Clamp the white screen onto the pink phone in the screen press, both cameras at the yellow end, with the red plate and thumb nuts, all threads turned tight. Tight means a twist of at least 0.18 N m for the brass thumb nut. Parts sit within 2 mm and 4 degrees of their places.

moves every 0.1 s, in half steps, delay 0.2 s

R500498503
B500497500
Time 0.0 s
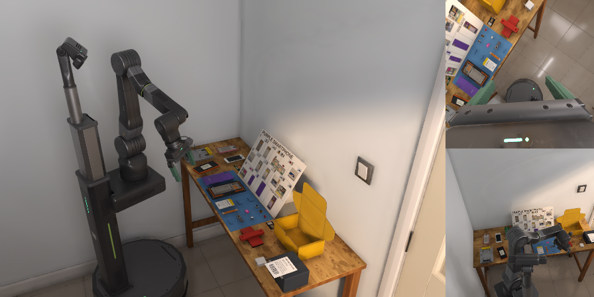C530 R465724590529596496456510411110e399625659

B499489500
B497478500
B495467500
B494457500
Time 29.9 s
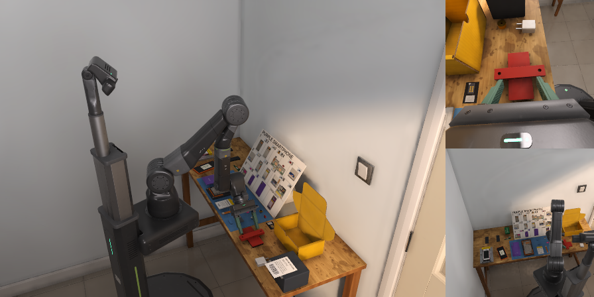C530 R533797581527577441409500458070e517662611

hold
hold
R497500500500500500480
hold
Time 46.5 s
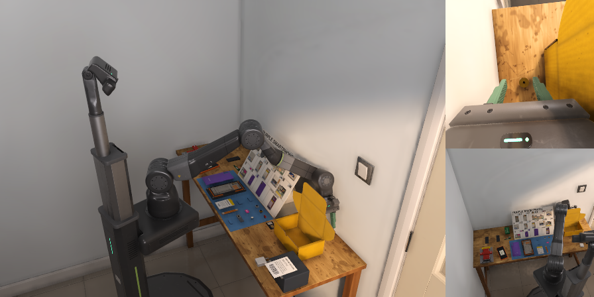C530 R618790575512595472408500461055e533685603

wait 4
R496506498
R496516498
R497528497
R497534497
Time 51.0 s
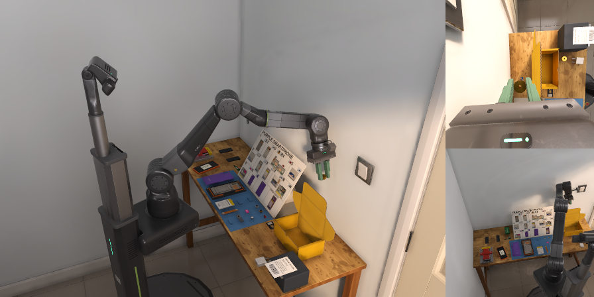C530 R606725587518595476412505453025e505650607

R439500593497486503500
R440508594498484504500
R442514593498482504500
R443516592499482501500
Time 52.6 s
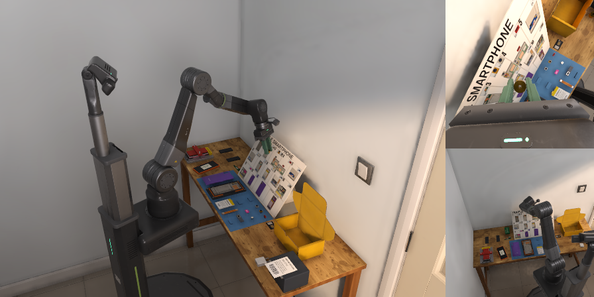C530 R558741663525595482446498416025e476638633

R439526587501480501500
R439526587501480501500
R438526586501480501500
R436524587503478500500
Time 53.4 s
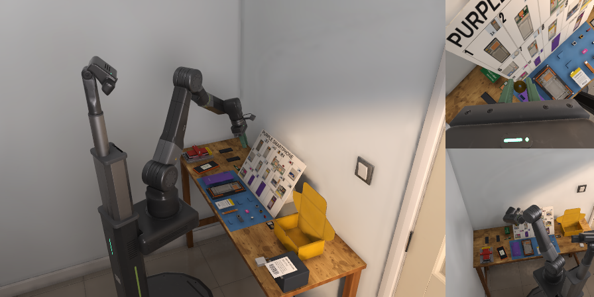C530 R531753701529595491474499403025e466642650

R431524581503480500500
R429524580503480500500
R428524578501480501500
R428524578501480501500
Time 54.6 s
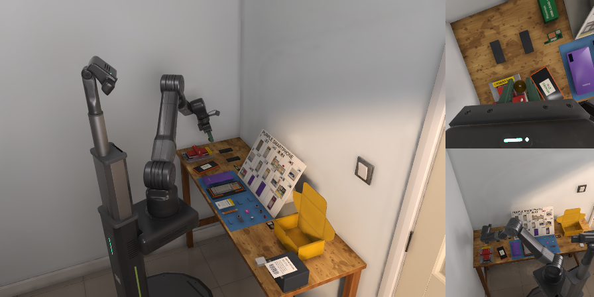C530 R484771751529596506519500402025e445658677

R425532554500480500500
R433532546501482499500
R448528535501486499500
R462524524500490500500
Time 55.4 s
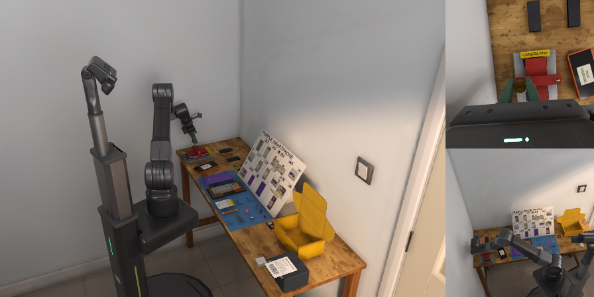C530 R460783769528595512539500408025e431672689

hold
hold
R502498496
R503498494
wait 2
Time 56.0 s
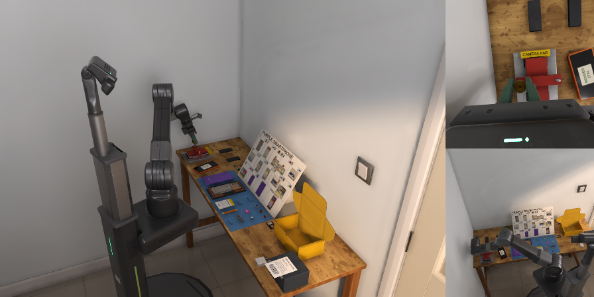C530 R460784769528595512539500408025e431673689

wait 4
R500498497
R500500497
R501504499
R501508499
R500508497
R500508497
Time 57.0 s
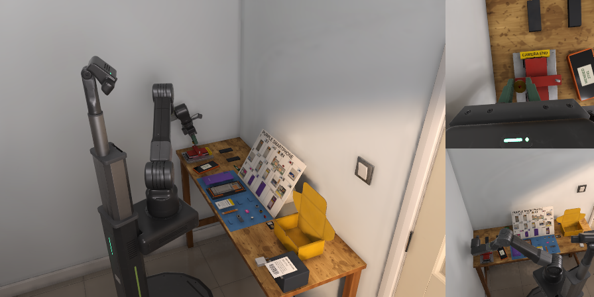C530 R460784769528595512539500408025e431674689

R500508497
R500508497
R500506497
R499504499
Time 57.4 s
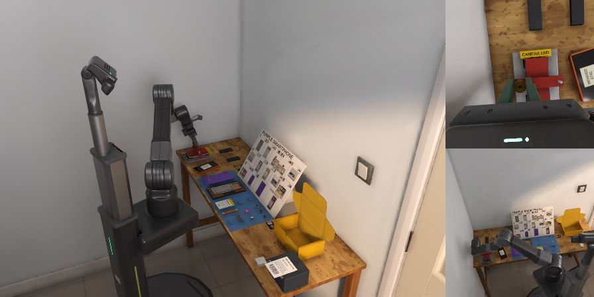C530 R460787769528595512539500408025e431675690

R500502497500500500511
hold
hold
hold
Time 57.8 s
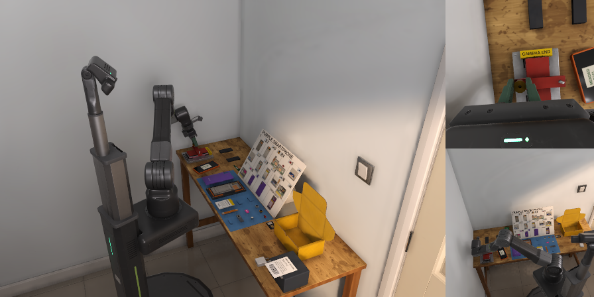C530 R460788769528595512539500408025e431675690

hold
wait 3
R500484497
R504470493501502499500
R530466477505506490500
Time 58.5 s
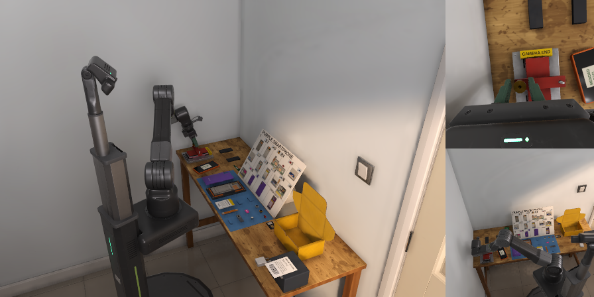C530 R460788769528595512539500408036e431675691

R562470458505510482500
R583476442505514479500
R589482431506516478500
R589486422506516478500
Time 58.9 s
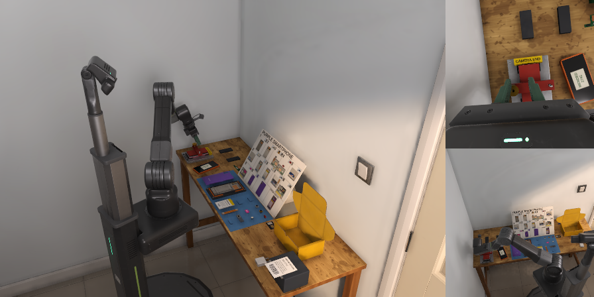C530 R469782763537592513534499406036e435668686

R583488419506516480512
R579488415505516485500
R575490410503516486500
R570492407503516489500
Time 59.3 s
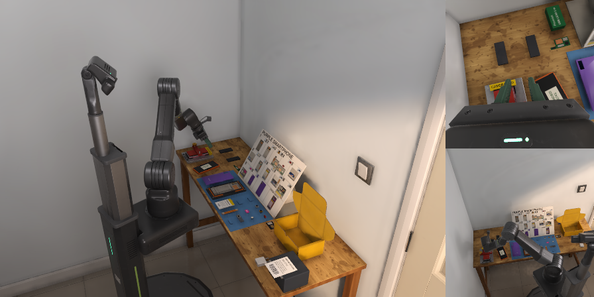C530 R488779747552585511522499403037e443661680

R567492407502514490500
R565492403500516492500
R561494402502516493500
R559492399500516494500
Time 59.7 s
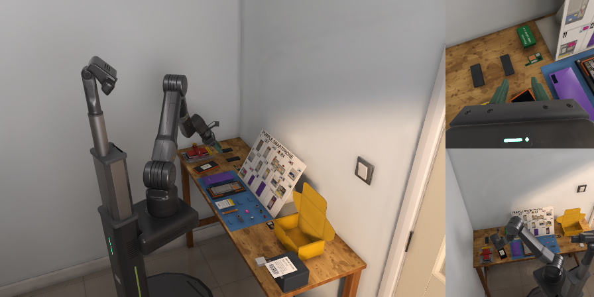C530 R502778731558581507513500401048e450657675

R556492399500518494500
R554492397502518496500
R550494396500518497500
R547492393499518499500
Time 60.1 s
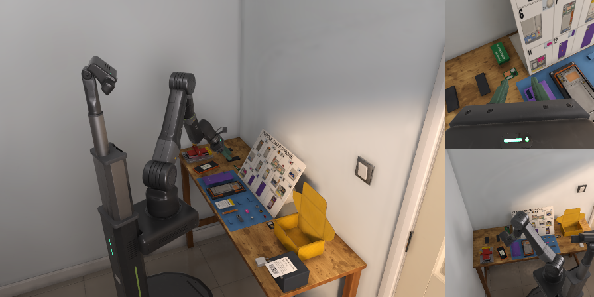C530 R515776710562578500500500400048e459652668

R545492393497520497500
R540494391497520497500
R538494391499520499500
R536494389499520499500
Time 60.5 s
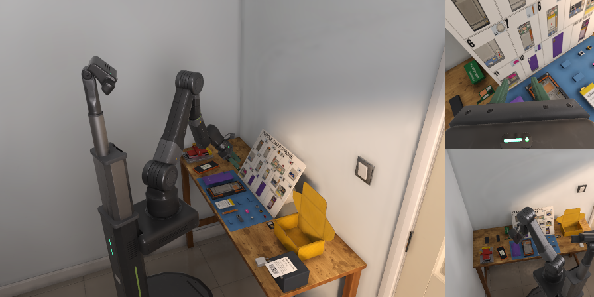C530 R527775685563577490485500401048e470648657

R533492389499520499500
R529494388499522499500
R525494386499522499500
R522494386497522500500
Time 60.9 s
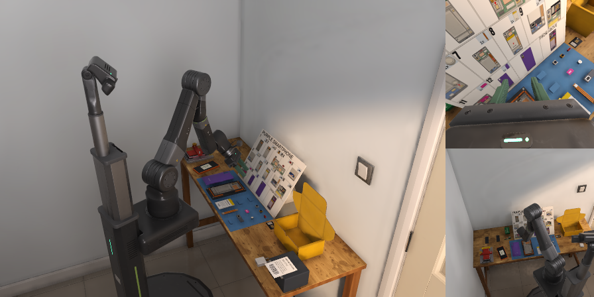C530 R534774664562576482472499404048e476645649

R519496386497522500500
R516498386497522500500
R515498387499522501500
R512498387499524501500
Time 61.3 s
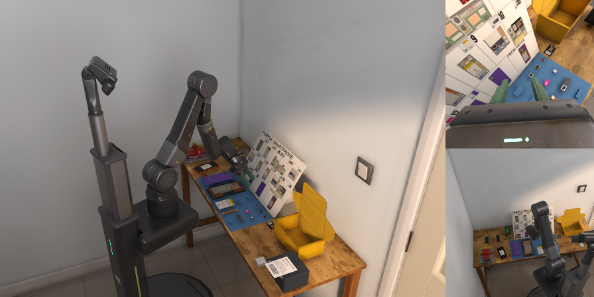C530 R539773640558576471457498410048e483643638

R511498386499524501500
R509500384499522501500
R508504386499522501500
R507506387499522501500
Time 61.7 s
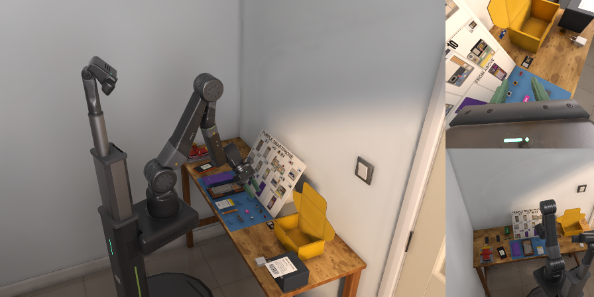C530 R543773616551576461442497418048e490642625

R508508388501522501500
R511510389501522501500
R514512389501520501500
R518514393501518501500
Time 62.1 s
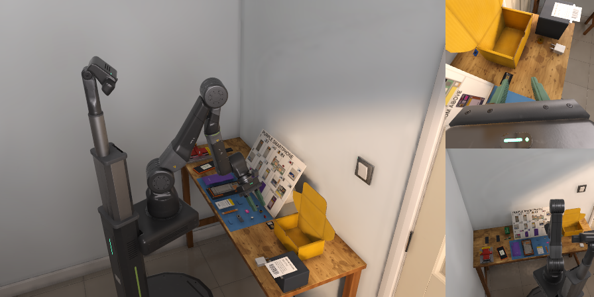C530 R545775588542577453428496430048e497643606

R522518395503516500500
R526520396503514500500
R532524399503512500500
R537526408504510499500
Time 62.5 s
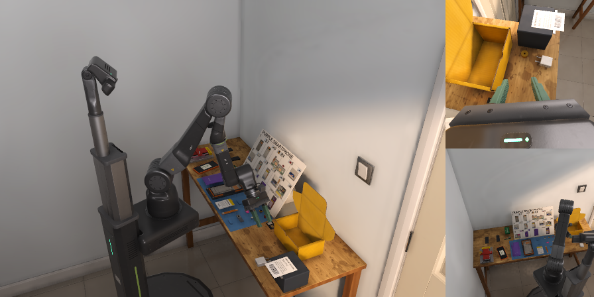C530 R550778568536579449421497439048e501646594

R538528421503508497500
R533526439
R528524457500502497500
R518518475
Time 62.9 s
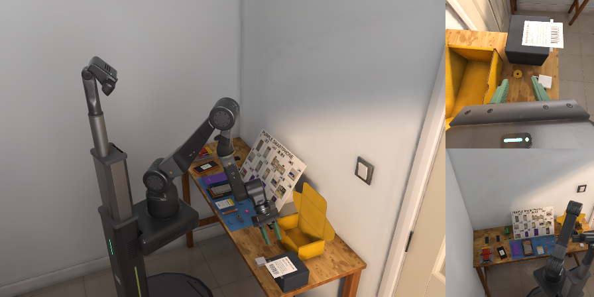C530 R558784547532580449416498445048e507653580

R510512488501500499500
hold
hold
hold
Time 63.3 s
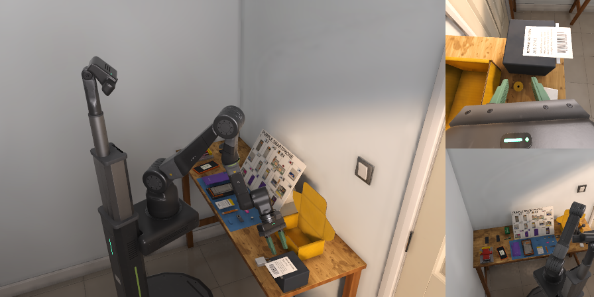C530 R562789541532580450416500446048e510658574

hold
hold
R497500506
hold
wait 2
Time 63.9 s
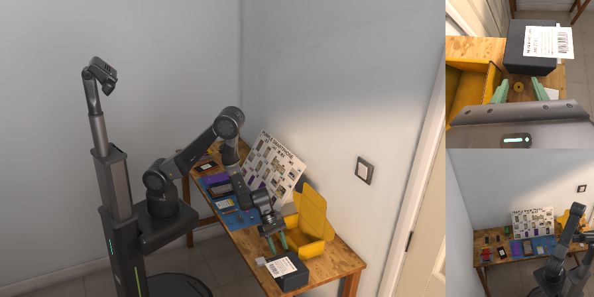C530 R562789541532580450416500446048e510658574

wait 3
R500506500
R500516500
R500528497
R500536497
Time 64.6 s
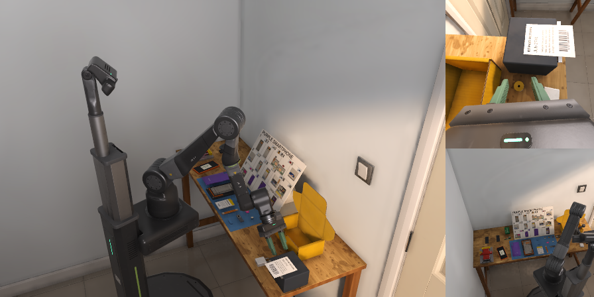C530 R562790541532580450416500446048e511658574

R500536500
R499528501
R499518501
R499512501
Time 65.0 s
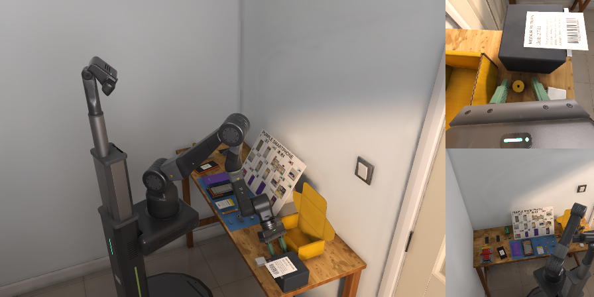C530 R563797541532580450416500446048e515664571

R499506501
hold
hold
R499498501500500500472
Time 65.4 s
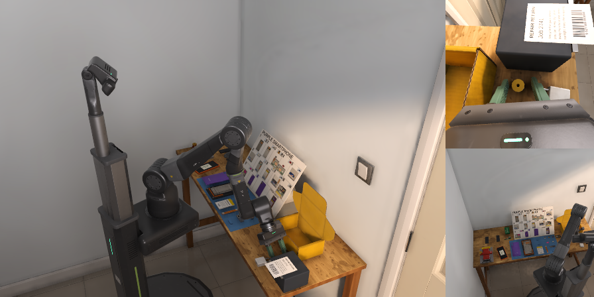C530 R563800541532580450416500446048e517666570

hold
hold
hold
hold
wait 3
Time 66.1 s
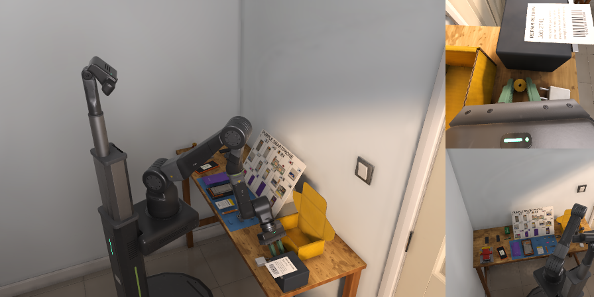C530 R563800541532580450416500446026e517666571

R497486500
R496470504
R485452522499498499500
R473442544499496501500
R464444570499494501500
R459452588499492501500
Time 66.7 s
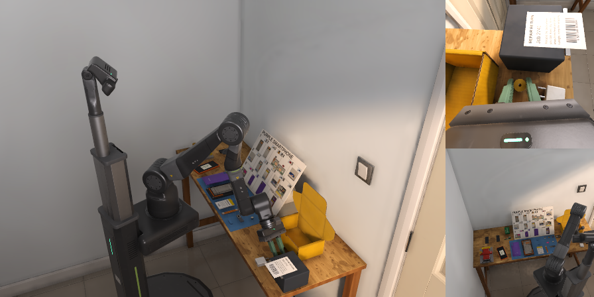C530 R561793544533580450417500445026e511658576

R459462596499490501500
R460468601501488501500
R463474603501486501500
R465480606501484501500
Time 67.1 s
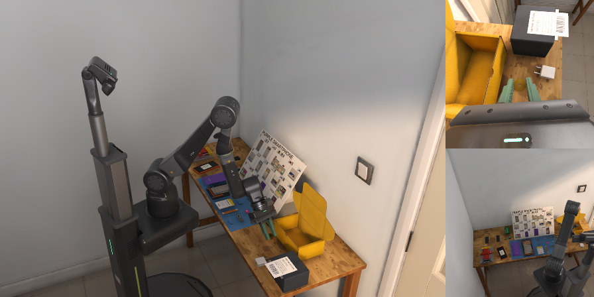C530 R552783563536580451420498440026e504649590

R467484608501484501500
R470486608501482501500
R470490608500480500500
R470494608500480500500
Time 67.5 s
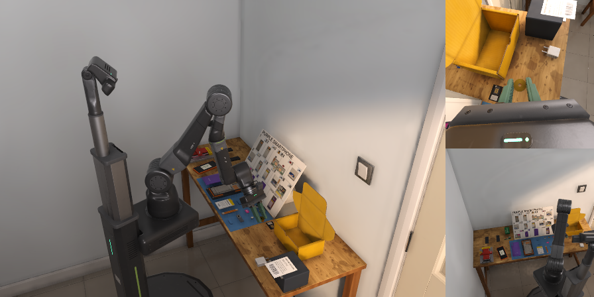C530 R546779582540580456427498432026e500645602

R471496609501480501500
R472496611503478500500
R472498611503478500500
R469498611503478500500
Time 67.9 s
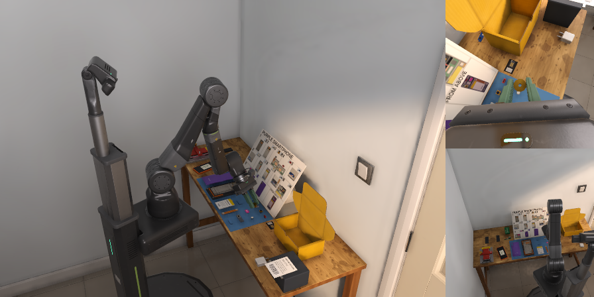C530 R539778609546581463439498421026e492643621

R469500611501476499500
R469500611501476499500
R468500609501476501500
R467502608501476501500
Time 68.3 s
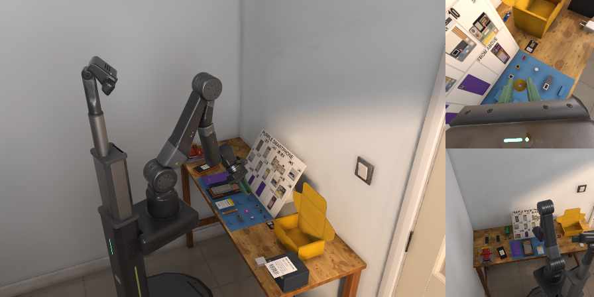C530 R533778630551581471452499412026e487643632

R463502606501478499500
R461502608501478499500
R460500606501476499500
R458500605501476499500
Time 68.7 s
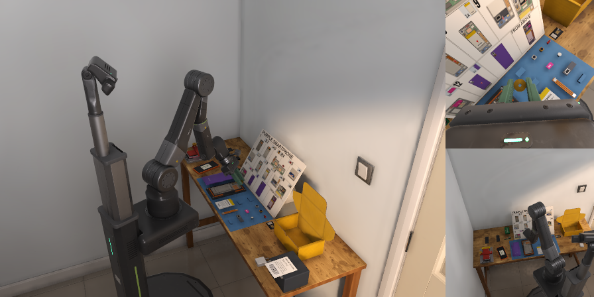C530 R526778653556581480467500405026e477644646

R454500603501478499500
R453500602500478500500
R450500602500478500500
R449500600501478499500
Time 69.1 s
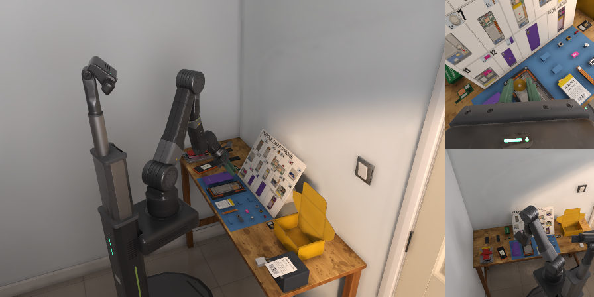C530 R517779676559580491484500401026e467646656

R444500599501478499500
R443500597500478500500
R442498596500478500500
R439500593500478500500
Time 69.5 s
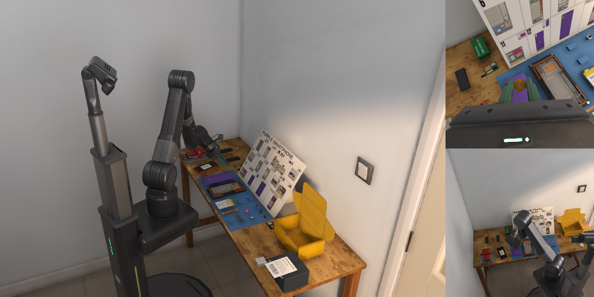C530 R505779698560580500500500400026e456649665

R436500593501478501500
R435500591503480500500
R433500590501480499500
R432500588500478500500
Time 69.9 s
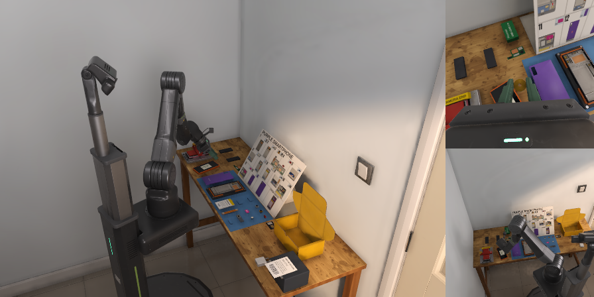C530 R492779719559580510516500401026e446653672

R434502581500480500500
R441504572501482501500
R453506555501484501500
R466508540501488501500
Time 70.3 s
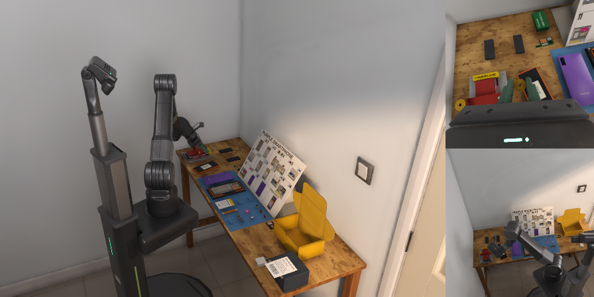C530 R477780738558580518531499405026e436658677

R479510522
R491508508
hold
hold
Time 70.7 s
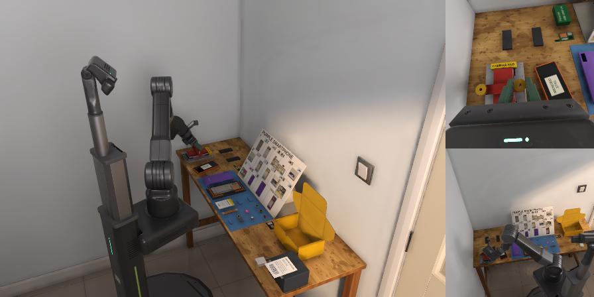C530 R469782747555580523539500408026e432662681

hold
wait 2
R503498494
hold
R500498494
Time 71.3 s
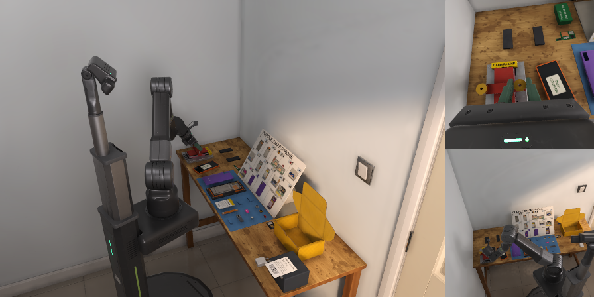C530 R469783748555580523539500408026e432662681

hold
hold
hold
hold
hold
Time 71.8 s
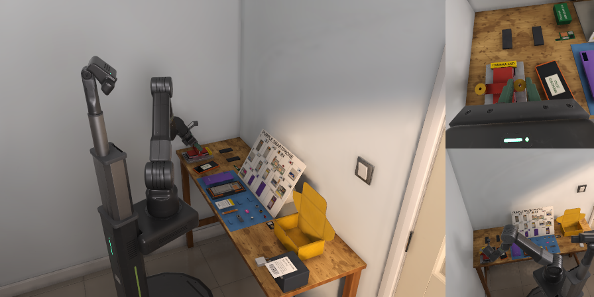C530 R469783747555580523539500408026e432662681

R500500500
R500502503
R500504503
R500506500
R500508497
R500508497
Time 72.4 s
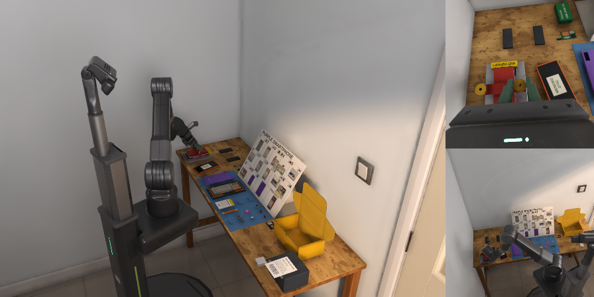C530 R469784748555580523539500408026e432663682

R500508497
R499510499
R500508497
R500504497
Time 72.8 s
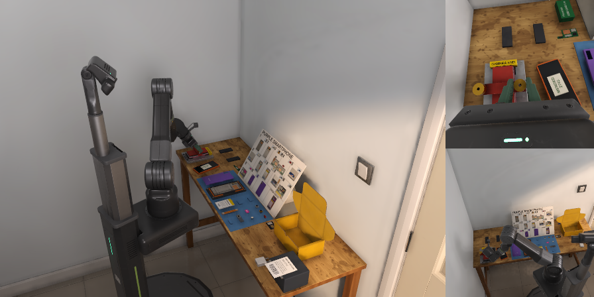C530 R469786748555580523539500408026e432664683

R500502500501500499510
hold
hold
hold
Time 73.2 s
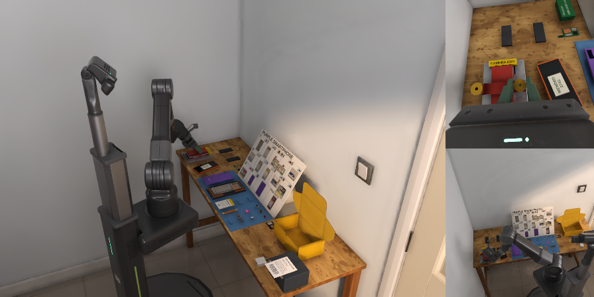C530 R469787748556580523539500408026e432665684

hold
hold
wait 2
R500498497497500506500
R499498496494500514500
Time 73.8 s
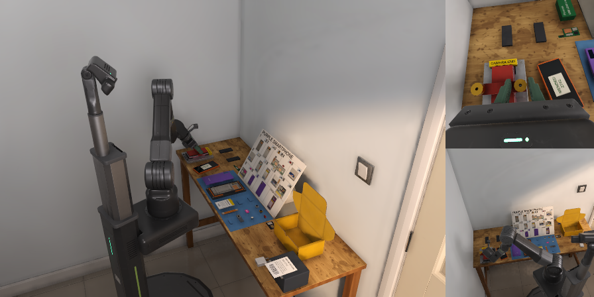C530 R469788748556580524539500408036e432665684

R499500496491500522500
R497502494488500528500
R496502496486500532500
R494502497486500535500
